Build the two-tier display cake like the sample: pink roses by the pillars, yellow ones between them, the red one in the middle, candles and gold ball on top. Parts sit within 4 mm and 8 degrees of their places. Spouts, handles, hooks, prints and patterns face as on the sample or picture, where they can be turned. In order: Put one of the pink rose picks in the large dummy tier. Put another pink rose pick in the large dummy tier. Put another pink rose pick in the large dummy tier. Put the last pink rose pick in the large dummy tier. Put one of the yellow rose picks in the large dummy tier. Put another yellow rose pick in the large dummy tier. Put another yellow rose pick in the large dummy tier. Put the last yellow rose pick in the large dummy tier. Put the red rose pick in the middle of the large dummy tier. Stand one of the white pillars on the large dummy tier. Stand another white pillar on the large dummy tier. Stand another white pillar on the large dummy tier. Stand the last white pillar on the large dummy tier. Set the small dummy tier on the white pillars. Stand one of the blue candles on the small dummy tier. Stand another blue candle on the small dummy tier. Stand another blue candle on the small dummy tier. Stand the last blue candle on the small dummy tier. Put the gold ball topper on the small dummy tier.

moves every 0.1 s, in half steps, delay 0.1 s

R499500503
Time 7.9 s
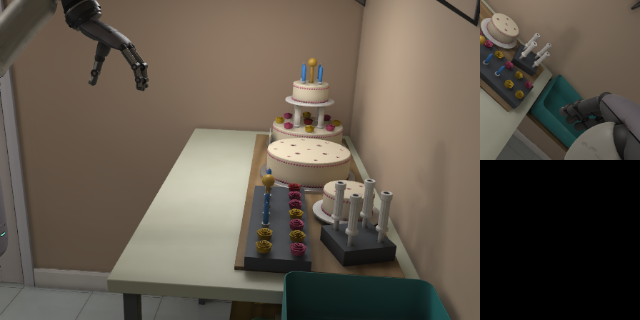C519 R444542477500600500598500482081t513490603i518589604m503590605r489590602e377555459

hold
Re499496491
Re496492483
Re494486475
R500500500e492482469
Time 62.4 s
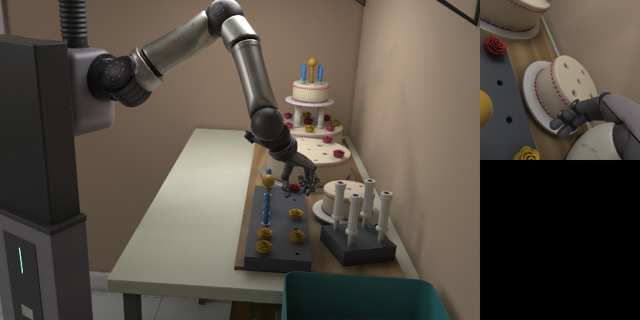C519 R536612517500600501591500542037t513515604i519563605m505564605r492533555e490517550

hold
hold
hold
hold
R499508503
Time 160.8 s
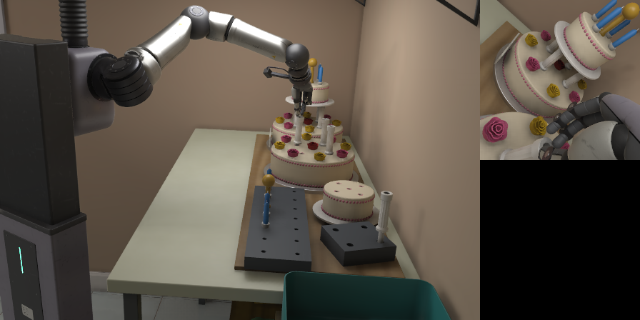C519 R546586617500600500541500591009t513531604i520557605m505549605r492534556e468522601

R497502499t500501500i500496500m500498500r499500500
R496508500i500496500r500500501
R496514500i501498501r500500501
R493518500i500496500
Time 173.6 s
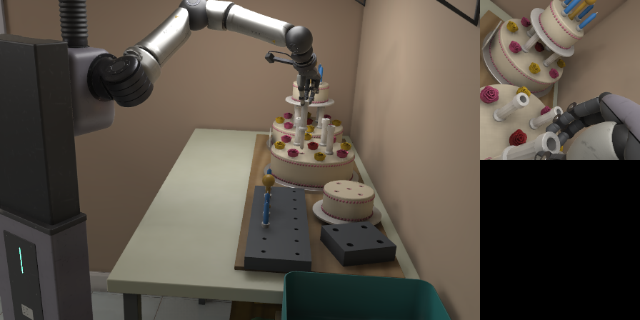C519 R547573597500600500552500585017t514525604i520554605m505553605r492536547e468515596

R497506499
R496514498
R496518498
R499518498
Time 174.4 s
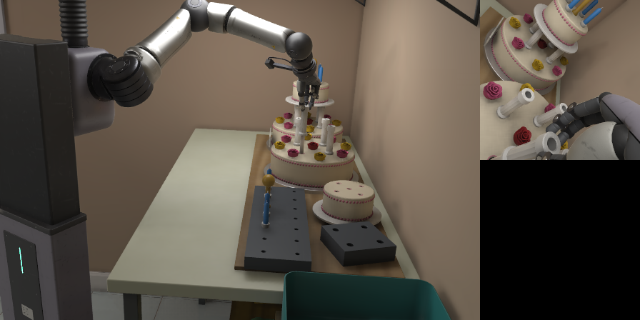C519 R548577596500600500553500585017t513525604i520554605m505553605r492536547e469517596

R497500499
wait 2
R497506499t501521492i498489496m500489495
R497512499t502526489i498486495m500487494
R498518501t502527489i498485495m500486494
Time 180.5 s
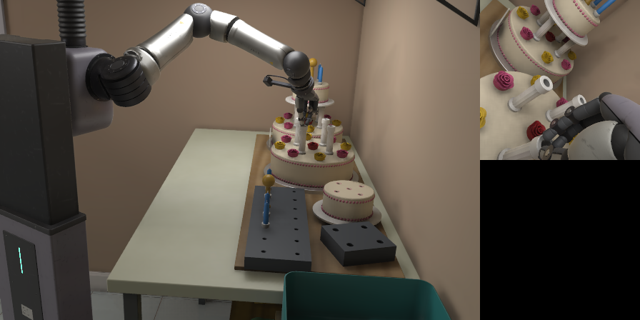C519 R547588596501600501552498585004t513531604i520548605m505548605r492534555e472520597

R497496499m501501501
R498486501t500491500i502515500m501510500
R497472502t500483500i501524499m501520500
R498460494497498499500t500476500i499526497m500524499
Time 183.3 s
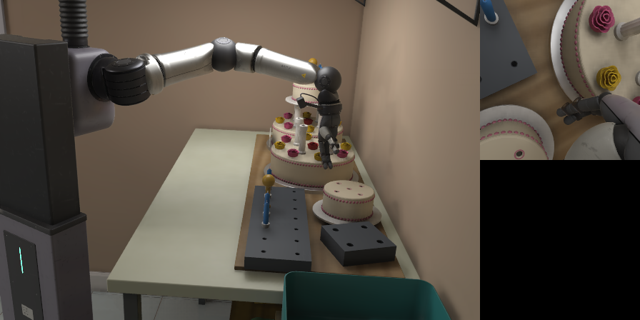C519 R562604554521570431493571570080t513493604i520585605m506586605r492534555e489545590

R501564487479480511500
R500560493482484509500
R498554497487488506500
R498538497
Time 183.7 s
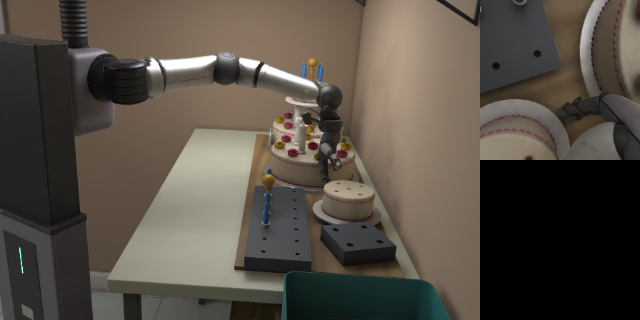C519 R563614552525562426482578560080t513493604i520585605m506586605r492534555e490553590

R497522499
hold
hold
hold
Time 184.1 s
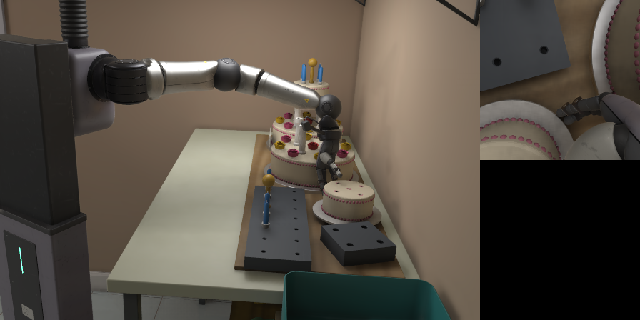C519 R563618552526561425480579558080t513493604i520585605m506586605r492534555e490555590

hold
R497508502497500499500t500498500i500502500m500502501
R496516505t500499500m500501500
R496520505496500498500
R497518502i500499500
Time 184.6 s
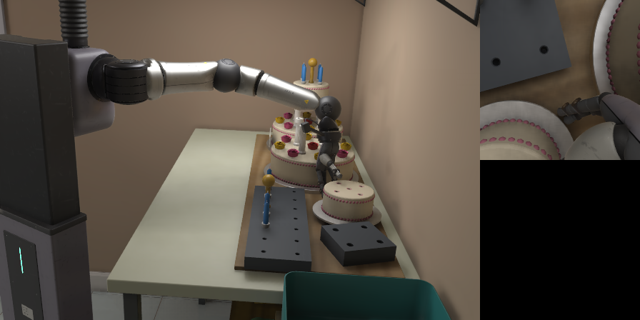C519 R563620552526560424480580557081t513492604i520587605m506587605r492534555e490556590

R497514499497500499500
R499508498
R499504498
hold
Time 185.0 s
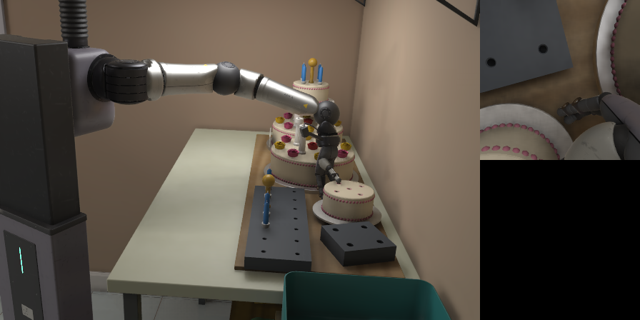C519 R563622552526559424480581556081t513492604i520586605m506587605r492534555e490558590

hold
R499500498496500498500t500501500i500499500m499499500
R501500497493502497500t500502500
R500500496490502495500t500507502i500496501m500496501
R500500496488502496500t500515503i500492502m500492501r500500498
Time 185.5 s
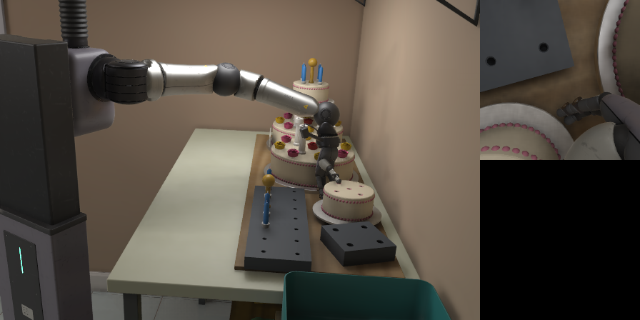C519 R563622552526557422482582554079t513494604i520585605m505586605r492534555e490559590

R500500496489502498500t501528502i499486502m500486500
R500500496492502498500t502543497i499480501m500480498r500500497
Rt503546495i498478500m500479498
R499500498r500500498
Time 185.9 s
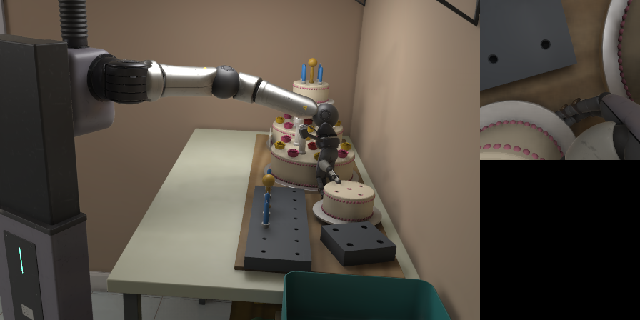C519 R564622551526552419483585549071t512498606i520581606m505581606r492534553e489561591

R498500501499500498500r500500498
Rr500500498e497508502
Rr500500498
hold
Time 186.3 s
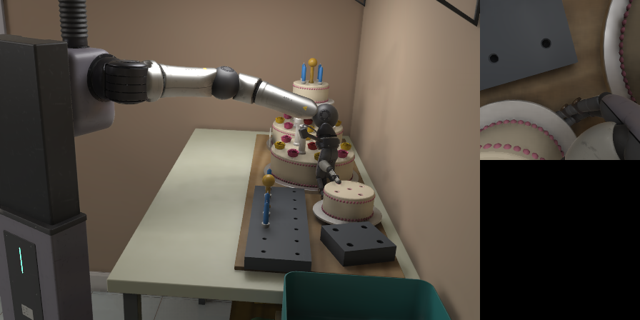C519 R564622551526551418484586549070t512498606i520581606m505581606r492534550e489562591

Rr500501498
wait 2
R497494499r500501499
R497490499
R497484499
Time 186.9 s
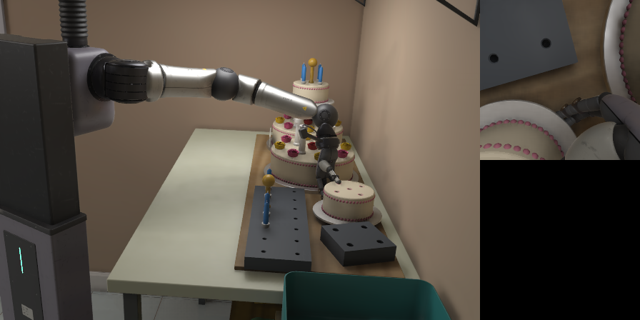C519 R564622551526551418484586549070t512499606i520581606m505581606r492535548e489561591

R498476501
R497472499
R497470499
R497474499
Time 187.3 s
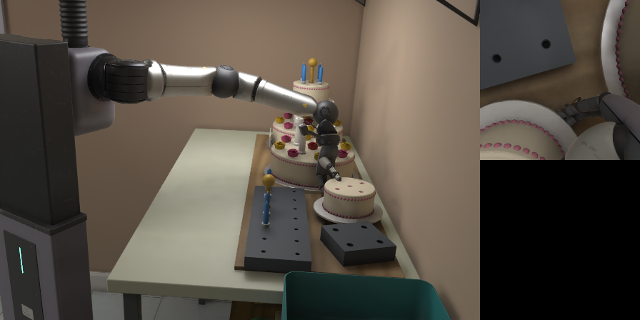C519 R564619551526552419484586549070t513499606i520581606m505581606r492536548e488559592

R498478501
R497484499
hold
hold
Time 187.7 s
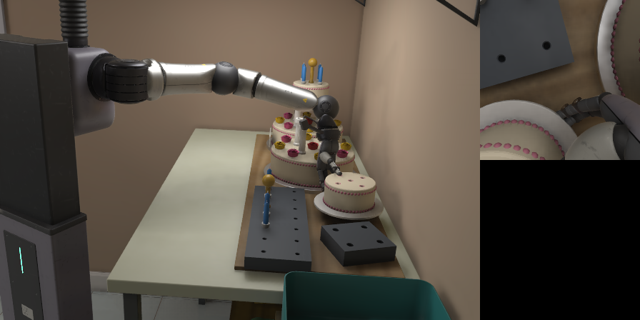C519 R564616551527552419484586549070t513499606i520581606m505581606r492536548e488558592

hold
hold
R498488501
R498476501
R498456501
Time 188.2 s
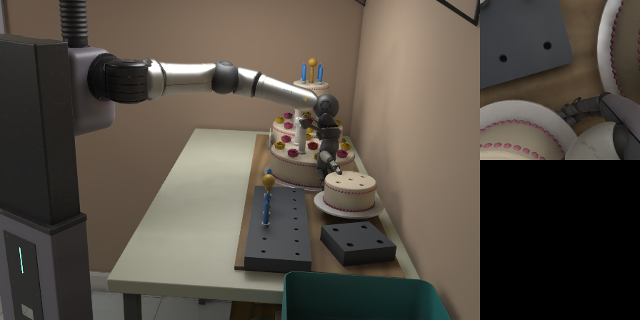C519 R564615551527552419484586549070t513499606i520581606m505581606r492536548e488557592

R496438500e499476506
R495416503e491464508
R495398510e489456509
R490386525499498498500e485446514
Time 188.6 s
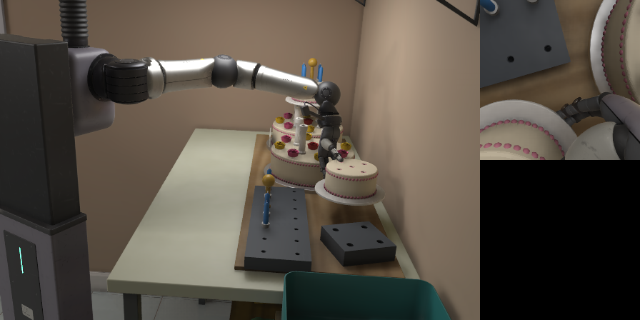C519 R564603552527552419484586549070t513499606i520581606m505581606r492536548e487551593

R485382540497496499500e478446518
R479390561498492501500e470450524
R474400578498490501500t502543495i499477501m499480498r500501499e466458529
R470416595498488501500e459466533
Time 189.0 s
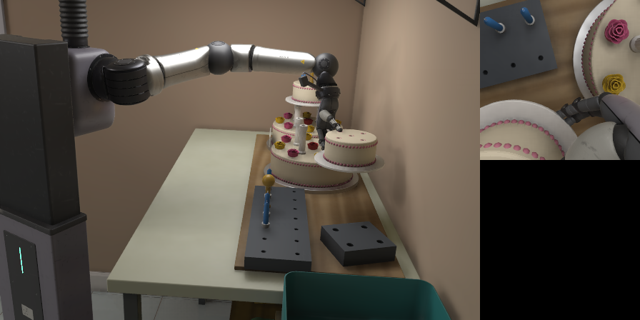C519 R561585560530551419482586548070t513499606i520581606m505581606r492536547e483543597

R468430606499488498500e454474536
R466442614499486498500e456480535
R463452618497486499500e458486531
R461462622498484501500e462492529
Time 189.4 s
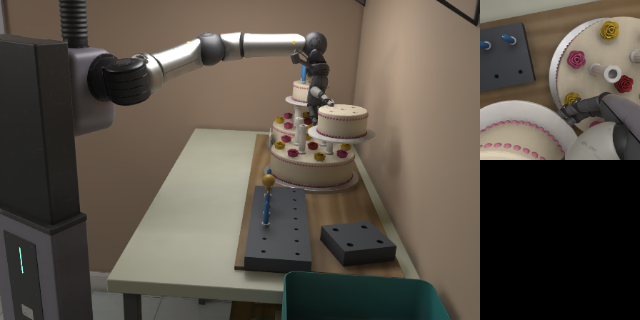C519 R557575578536551422478586546070t513499606i520581606m505581606r492537547e476539603

R462468623498484501500e467494523
R461472624500484500500e473498522
R462476623500486500500
R461484622500486500500
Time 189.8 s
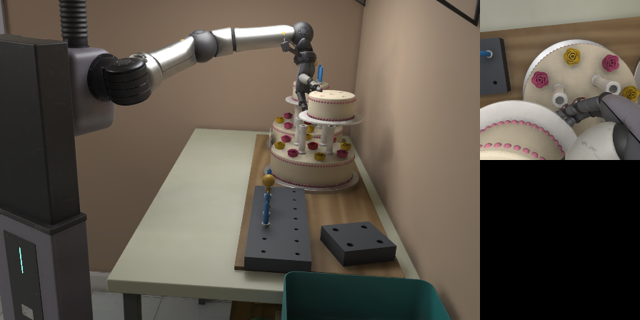C519 R551571599542551425474586543070t513499606i520581606m505581606r492537547e471538607

R464492615500486500500
R468508599499486498500
R474520578499490498500
R483528551
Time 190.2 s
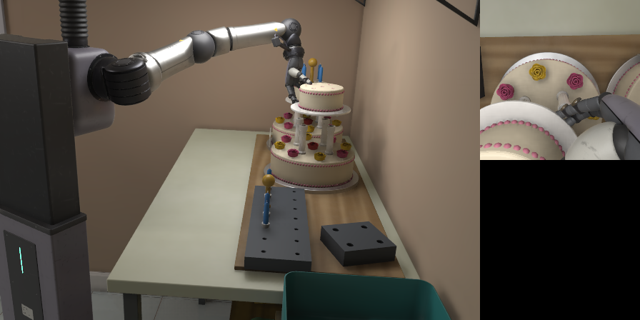C519 R547572616548550428471586541070t513499606i520581606m505581606r492537547e470540607

R489530528500496500500
R495522510
hold
R496502500
